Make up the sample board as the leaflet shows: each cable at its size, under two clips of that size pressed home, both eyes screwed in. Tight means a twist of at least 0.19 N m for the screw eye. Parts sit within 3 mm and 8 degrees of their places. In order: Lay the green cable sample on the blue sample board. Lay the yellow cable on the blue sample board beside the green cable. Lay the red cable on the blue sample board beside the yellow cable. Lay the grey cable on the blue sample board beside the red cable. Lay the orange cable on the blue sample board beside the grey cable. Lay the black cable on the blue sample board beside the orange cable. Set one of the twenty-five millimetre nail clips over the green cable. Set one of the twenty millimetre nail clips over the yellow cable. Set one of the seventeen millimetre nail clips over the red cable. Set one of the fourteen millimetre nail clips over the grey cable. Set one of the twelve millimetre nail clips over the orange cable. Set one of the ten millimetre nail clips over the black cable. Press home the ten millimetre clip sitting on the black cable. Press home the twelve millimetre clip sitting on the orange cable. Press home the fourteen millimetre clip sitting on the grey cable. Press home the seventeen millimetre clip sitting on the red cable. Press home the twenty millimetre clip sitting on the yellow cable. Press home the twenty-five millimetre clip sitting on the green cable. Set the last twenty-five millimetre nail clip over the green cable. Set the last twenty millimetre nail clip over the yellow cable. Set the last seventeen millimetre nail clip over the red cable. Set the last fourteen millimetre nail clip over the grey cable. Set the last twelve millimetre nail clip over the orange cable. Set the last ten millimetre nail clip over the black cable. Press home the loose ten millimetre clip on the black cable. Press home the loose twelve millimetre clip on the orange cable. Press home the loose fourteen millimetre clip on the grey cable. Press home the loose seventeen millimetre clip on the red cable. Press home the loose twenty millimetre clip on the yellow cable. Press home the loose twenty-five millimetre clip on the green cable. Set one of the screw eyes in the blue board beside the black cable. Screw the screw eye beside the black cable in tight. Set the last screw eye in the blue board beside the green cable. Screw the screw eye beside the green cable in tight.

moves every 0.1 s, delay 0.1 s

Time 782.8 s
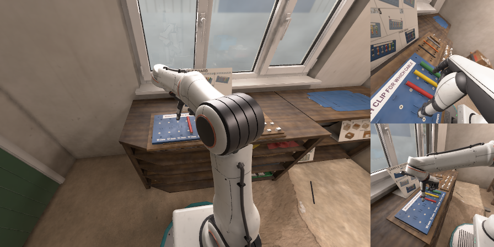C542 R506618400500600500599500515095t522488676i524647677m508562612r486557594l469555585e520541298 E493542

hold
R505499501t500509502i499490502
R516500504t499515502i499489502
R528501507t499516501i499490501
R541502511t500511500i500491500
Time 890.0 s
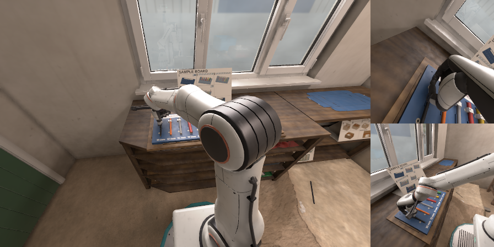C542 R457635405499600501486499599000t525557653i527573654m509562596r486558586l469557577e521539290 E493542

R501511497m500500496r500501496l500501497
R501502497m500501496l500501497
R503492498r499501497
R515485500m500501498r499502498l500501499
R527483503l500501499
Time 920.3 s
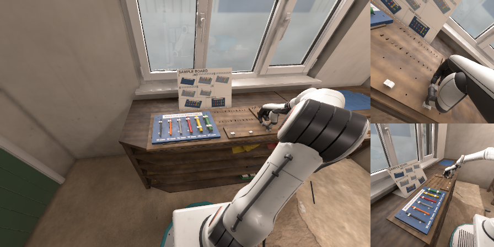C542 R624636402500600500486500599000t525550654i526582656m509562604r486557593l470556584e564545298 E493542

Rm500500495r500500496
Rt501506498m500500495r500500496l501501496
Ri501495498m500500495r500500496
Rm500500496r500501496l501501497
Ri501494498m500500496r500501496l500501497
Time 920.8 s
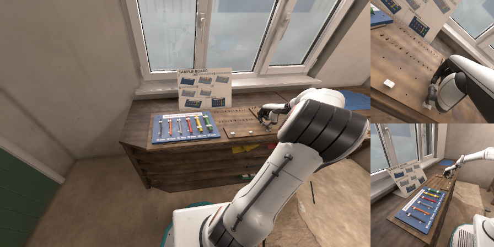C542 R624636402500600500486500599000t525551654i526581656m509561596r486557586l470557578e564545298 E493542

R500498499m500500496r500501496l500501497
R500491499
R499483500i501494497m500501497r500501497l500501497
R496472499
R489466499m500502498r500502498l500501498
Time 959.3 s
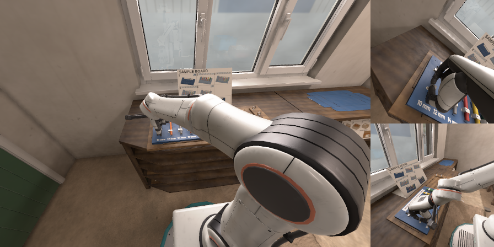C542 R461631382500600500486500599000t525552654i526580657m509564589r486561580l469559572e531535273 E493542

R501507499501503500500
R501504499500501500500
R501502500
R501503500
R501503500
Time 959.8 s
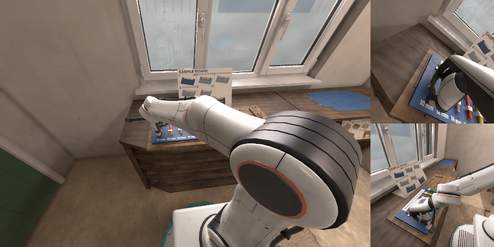C542 R461634382500600500489500599000t525552654i526580657m509564589r486561580l469559572e531535274 E493542

R501503500
hold
R501500499
hold
hold
Rt501504499i500495498
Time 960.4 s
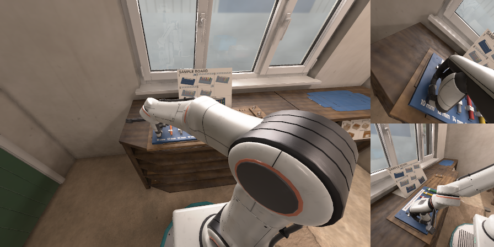C542 R461636382500600500489500599000t525552654i526580657m509564589r486561580l469559572e530535274 E493542

Rt500501499i500498499
Rt500499500i500501500
Rt500499500
Rt500498500i500502500
Rt500498500i500503500
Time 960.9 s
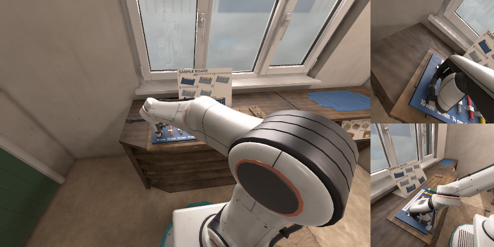C542 R461636382500600500489500599001t525550654i526582657m509564589r486561580l469559572e530535274 E493542

Rt500496500i500505500
hold
Rt500498500i500502500
hold
R501498500
R501493500
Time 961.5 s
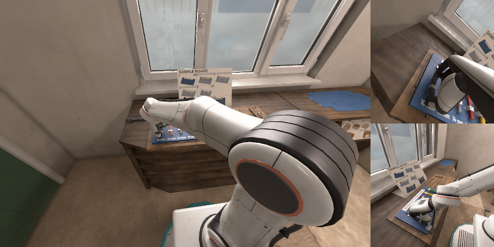C542 R461636382500600500489500599007t524546654i526586657m509564589r486561580l469559572e530535274 E493542

R501488500i499501500m500499505r500498503l501498503
R501485499m500499508r500496505l501497504
R501487499m500501510r500497509l501497508
R501492500m500500509r500499506l500499505
Rm500499507r500500504l500499504
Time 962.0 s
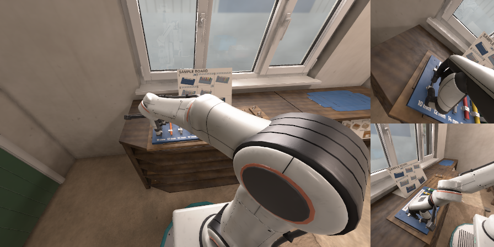C542 R461630382500600500489500599008t524546654i525587657m509563597r486557587l470556579e532535273 E493542

Rm500498506r500500503l500500502
Rm500500503r500500503l501500502
Rt500502501i500497500m500500503r500500505l501500504
Rt500505501i501495500
Rt500504500i501494499
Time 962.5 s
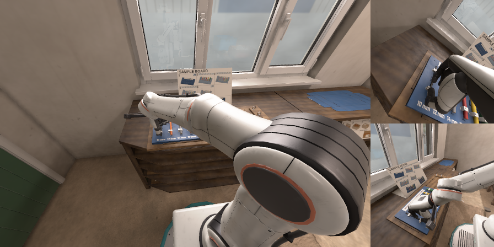C542 R461630382500600500489500599006t524547655i525586657m509562605r486557593l470556583e532535273 E493542

Rt500504500i501494500
Rt500503500i500495500
Ri500495500
Rt500503500i501495500
Rt500504500i501495500
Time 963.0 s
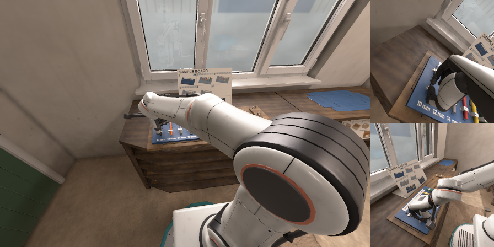C542 R461630382500600500489500599000t524553655i526578657m509562606r486557594l470556585e532535273 E493542

R501500499t500504500
R501506499500498500500t500505500
R500512499500497500500t500501499i500498499
R501513500500498501500t500503498i500495498m500500498r500500498l500500498
R501511500t500502498i500496498m500500496r500500496l500500496
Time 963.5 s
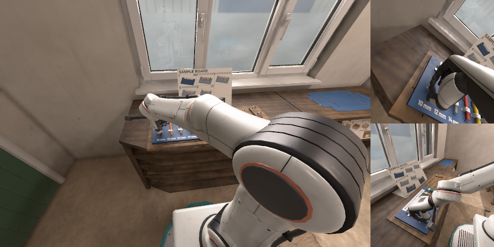C542 R461633382500600500486500599000t524557655i527575657m509562606r486557594l470556585e531535274 E493542

R501512499m500499495r500500496l501500496
R501515498t501505498i501496498m500500495r500500496l501501496
R502514498499500499500t501507498i501494498m500500495r500500496l501501496
Rm500500495r500500496
Rm500500496r500501496l500501497
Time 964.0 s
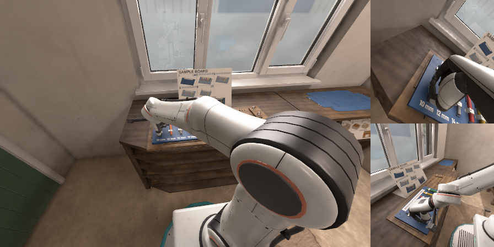C542 R460635383499600501486499599000t524557653i527573655m510562598r486557587l470557578e531535274 E493542

Rm500500496r500501496l500501497
R502511497m500500496r499501496l500501497
R502502497m500500496r499501496l500501497
R504492498
R515486500m500501497r500502498l500501498
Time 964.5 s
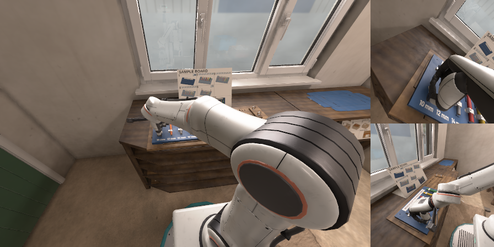C542 R461634382500600500486500599000t524557654i527573656m510562592r486558582l469558574e531535274 E493542

R526483503m499502498r500502498
R533494504l500501499
R532505504r499502499
R520512502
R507513500
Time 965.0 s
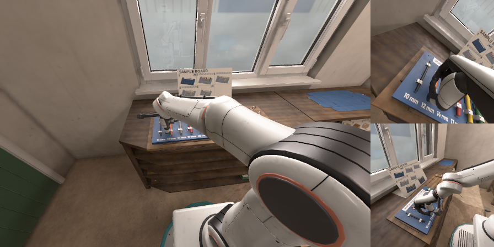C542 R475632384499600500486500599000t524557654i527573656m509564589r486561579l469560572e535535268 E493542

R500514499t501504498i501496498m500501498r500501498l500500499
R500514498t500503499i500498500m501500500r500500501l501500501
R500514498t501505498i501496498m500500502r500499502l501499502
Rt501507498i501495499m500499502r500499501l501499501
R500513498m500500501
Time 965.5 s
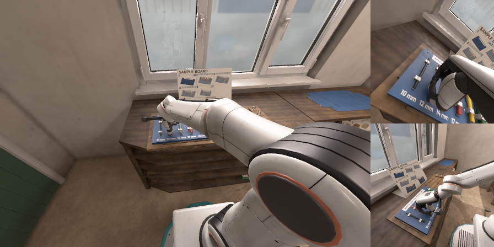C542 R475635385499600501486499599000t524556653i527572654m509564590r486561581l469559573e535535269 E493542

Rm500500499r500501499
R500511498r500501499
R500502498
R502491499
R513485501l500501500
R526484503
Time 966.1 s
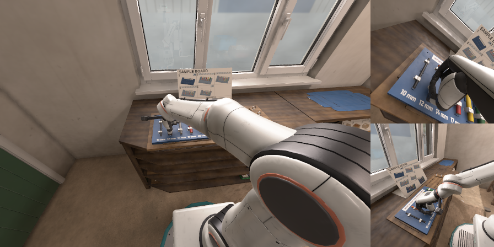C542 R476632384500600500486500599000t524557654i527573656m509563589r486561580l469559573e536535267 E493542

R534495503
R533504503l501500500
R520511502
R507514501
R501514500t501505498i500496498m500501498r500501498l500500499
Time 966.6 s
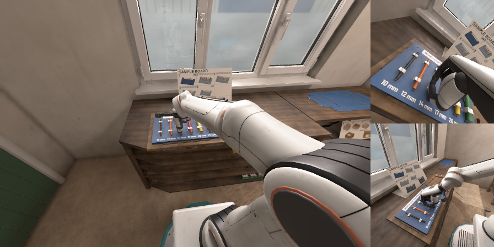C542 R490633386499600500486500599000t524557654i527573656m509563589r486561580l469560572e537535264 E493542

R500514499t501501499i499500500m500501500r500500499l501500500
R500514498t501504499i500498500m500499503r500499502l501499502
R501513498t502507498i501496499m500499503
Rm500500501r500500501l501500501
Rt501507499r499501499
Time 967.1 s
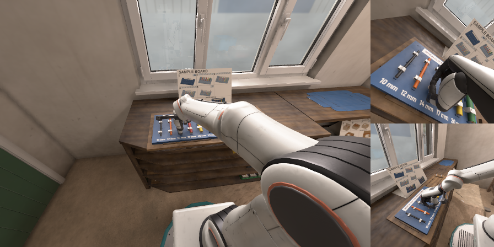C542 R490634387499600501486498599000t524556653i528572654m509563591r486560581l469559574e537535265 E493542

R500511498m500501499l500501499
R500501499m500500499r500500498
R502491499l500500499
R514485501r500500499
R526483504i500494497
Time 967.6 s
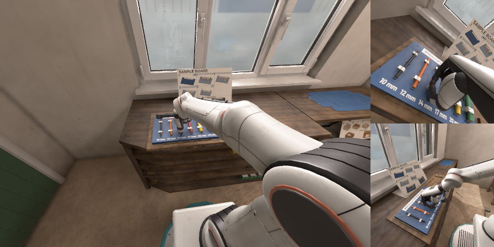C542 R492630386500600500486500599000t524557654i527573656m509564589r486561579l468559572e538535262 E493542

R533493504
R533504504i501494497
R521512502
R507515501
R500515500t501504498i500496498m500501498r500501498l500501499
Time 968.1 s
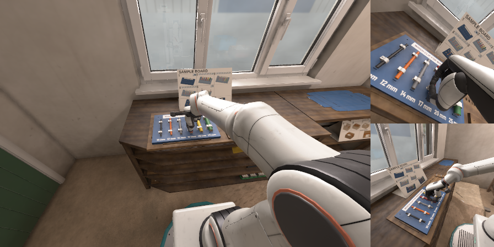C542 R505632389500600500486500599000t524557654i527572655m509564589r486561579l468559572e537535261 E493542

R500514498t501503499i500498500m500500501r499500500l501500500
R500514498t501506498i500496499r500499502l501499502
Ri501495499r500499502l501499502
R500513498l501500500
Rm500500499r500501499
R500511498
R500502498r500501499
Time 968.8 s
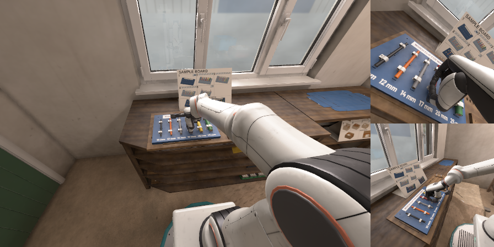C542 R505633389499600502486498599000t524556653i527572654m509564590r486561580l469559573e537535262 E493542

R502492499
R512485501t501507498
R524482503
R532493503
R532505503
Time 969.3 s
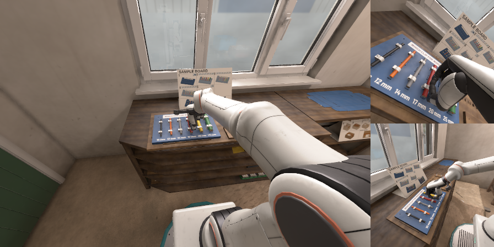C542 R512627389500600500486499599000t524557654i527573656m509564589r486561580l469559572e537535259 E493542

R520512502
R507514501
R501515500t501505498i500496498m500501498r499501498l500501499
R500514499t501501499i499500500m500501500r500500499l501500500
R500514498t501504499i500498500m500499503r500499502l501499502
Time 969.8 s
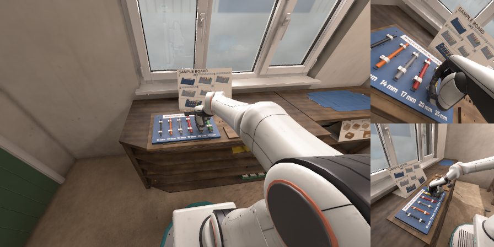C542 R519632391500600501486499599000t523556654i527572655m509564588r486562579l469560572e536535261 E493542

R500513498t502507498i501496499
Rm500500501r500500501l500500501
Rr499501499
R500511498l500501499
R500501498m500500499r500500498
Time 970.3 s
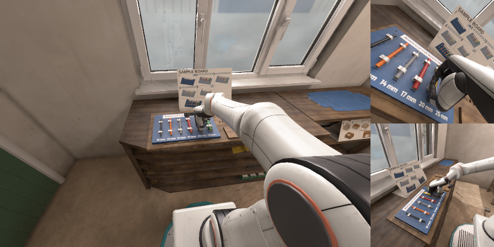C542 R519632391500600502486498599000t524556653i528572654m509564590r485561581l468559573e536535261 E493542

R502491499
R512483501i500495498r500500499
R524481503
R531493503l501500500
R532505504
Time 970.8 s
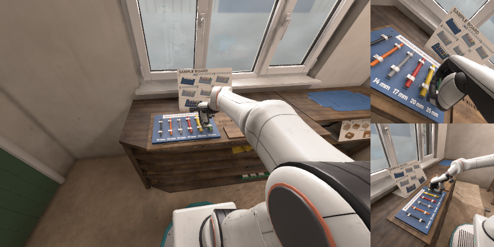C542 R528626392500600501486499599000t524557654i527573656m509564589r486561580l469560573e536535260 E493542

R520512503499500500500
R506514501
R500515499t501505498i501496498m500501498r500501498l500501499
R500514498t501501500i500500501m500501500r500500499l501500500
R500514498t501504499i501498500m500499503r500499502l501499502
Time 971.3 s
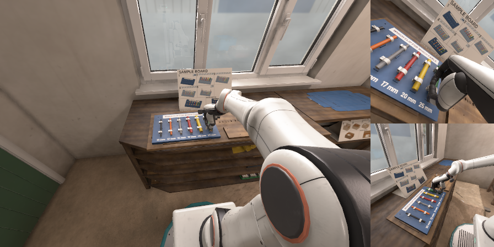C542 R533631393500600501486499599000t524556653i527572654m509565588r486561579l468560572e535535263 E493542

R500513498t501506498i501495499m500499503
Rt501507499m500499501r500500501l501499501
Rr500501499l500500499
R499512498m500501498
R499505498
R499497498
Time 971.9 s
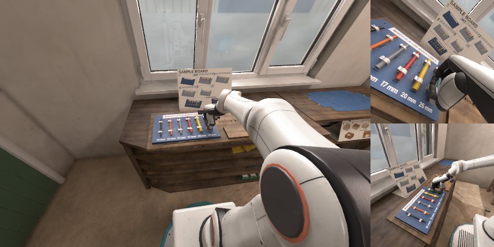C542 R533631393500600500486500599000t524557653i528573655m509564589r486561580l469559573e535535263 E493542

R499486498r499500499
R500475499
R500475500
R500481500l501501500
R500490500
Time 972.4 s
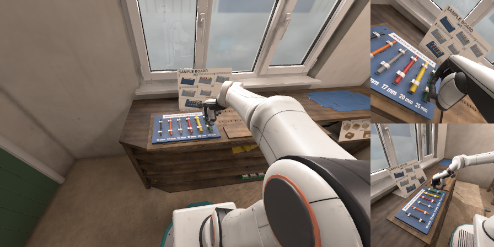C542 R533621392500600500486500599000t524557654i527573656m509564589r485561580l468559572e535535260 E493542

hold
hold
Rt501502499i500498499m500500498r500501498l500500499
Rt501501499i500499499m500499502r501500501l501499501
Rm500499504r501499503l501498503
R500500499t501501499i500499499m500499506r500498505l501498504
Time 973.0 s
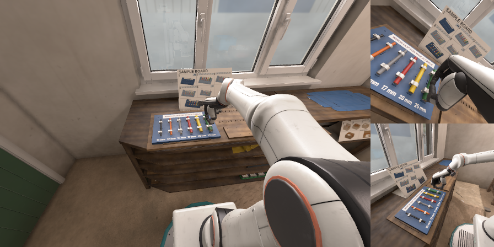C542 R533620392500600500486500599000t524556654i527574656m509563591r486561581l469559573e535535260 E493542

Rm500499505r500498504l501499504
R500500500r500499503
R500500500m500499502
Ri500499500
Rt500500501i500501502m500500502l501500501
Rt500488511i498518515m499499516r499499501
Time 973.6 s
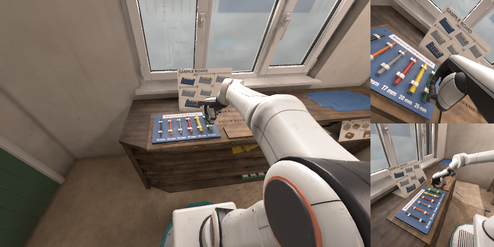C542 R533620392500600500486500599000t524556654i527574657m509562596r486559585l469557577e535535260 E493542

Rt497464522i497542523m497513551r499499503l501499502
Rt500439521i501561519m496548575l501499503
Rt497446511i506553506m499576563r500501505l501499505
Rt500465499i508534496m502567530r500501504l500499505
Rt499484496i507514497m503536506r500500503l500500503
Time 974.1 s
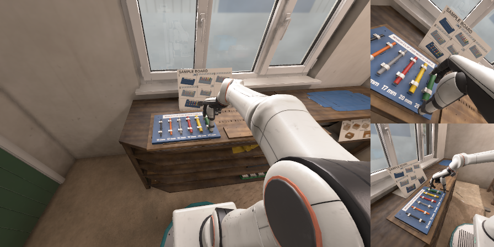C542 R533620392500600500486500599123t522492677i530644678m507629678r486559591l470556583e535535260 E493542

Rm502520500r500499502l500500502
Ri502501500
R503500501t500508501i500492501m501494499r500499502
R513500504501500499500t500512501i500488501m500489499
R525500509t500513501i500488501m500489500
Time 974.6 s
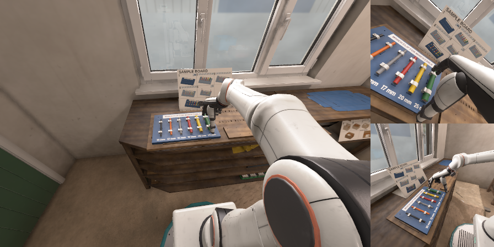C542 R536621393501600500486500599127t522492676i533641678m509638678r486557594l470556585e535535261 E493542

R537500514501500498500t499512500i500488500m500491500
R545500517501500497500t499513500i500489500m500488500
R548500518501500496500t500513500i500489500m500488500
R548500518502500496500t500513500i500489500m500488500
R548500518502501496500t500512500i500489500m500488500
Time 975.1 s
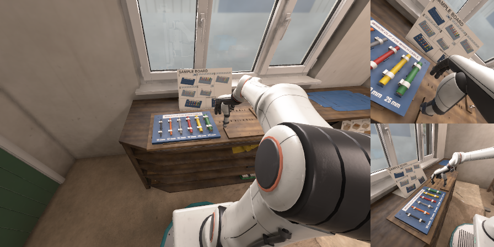C542 R559621403505600502485499599091t521511677i534624678m509622678r486557594l470556585e537535273 E493542

R548500517502501496500t500511500i500489500m500488500
R548500517502500496500t500510500i500489500m500488500
R549500518502500496500t500509500i500488500m500488500
R549500518502501496500t500509500i500488500m500488500
R547500518502501496500t500509500i500487500m500488500
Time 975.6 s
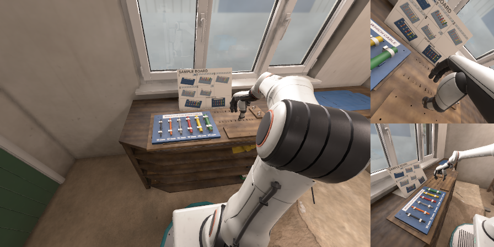C542 R587621414511599504486498599056t521526677i534605678m509603678r486557594l470556585e545537287 E493542

R548499518502500496500t500509500i500487500m500488500
R548500518502500496500t500510500i500487500m500488500
R548500518502500496500t500510500i500492500m500495500
R547500518502500496500t500510500i500494500m500495500
R548499518502501495500t500500499m500498500
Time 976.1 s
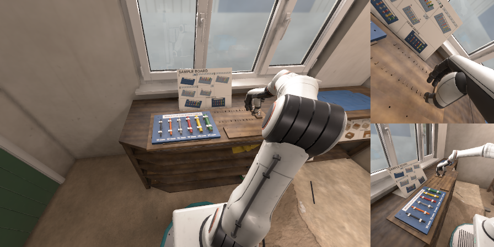C542 R613621424517598506485497599027t521541677i534589678m509589678r486557594l470556585e557545302 E493542

R542501516502501496500t500503499i500495499m500495499r500500498l501500498
R530504511502500497500t500502500i500499500m500499500r500499500l501500500
R517506506502500498500t500503501
R507502502t500503500i500501500r500500501
R500499500t500501500i500499500m500499500
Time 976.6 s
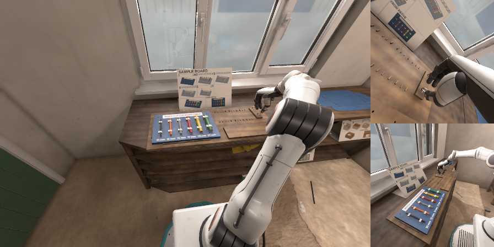C542 R628624430520598508486495599021t521544677i534586678m509586678r486557594l470556584e565551309 E493542

Rt500505499i500497499m500497499r500501498l500500498
Rt500502500i500501500m500501500r500501500l500499500
Ri500501500m500501500r500500501
Rr500500501l500500501
R499497499
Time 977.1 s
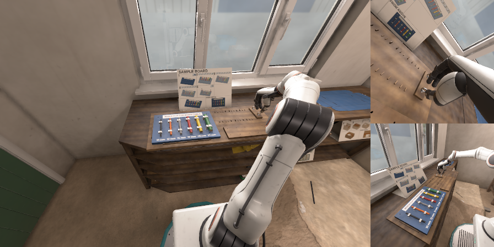C542 R628624430521597508486495599018t521547676i534586678m509586678r486557594l470555584e565551309 E493542

hold
hold
R499499499
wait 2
R500504499
R500512498
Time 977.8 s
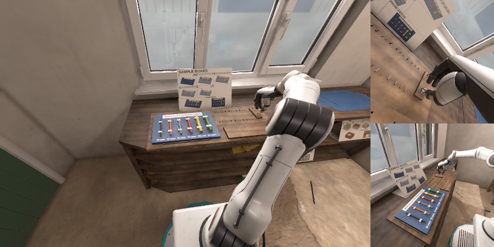C542 R628624430521597508486495599018t521547676i534586678m509586678r486557594l470556584e565551309 E493542

R500517498
R499517498
R499511499
hold
hold
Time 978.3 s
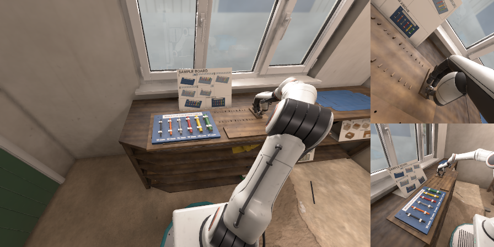C542 R628631430521597508486495599018t521547676i534586678m509586678r486557594l470556584e565551309 E493542

Ri500499500m500499500
R500499499t500504500i500495500m500495500
hold
Rt500504500i500495500m500495500
Rt500504500i500495500m500495500
Ri500495500m500495500
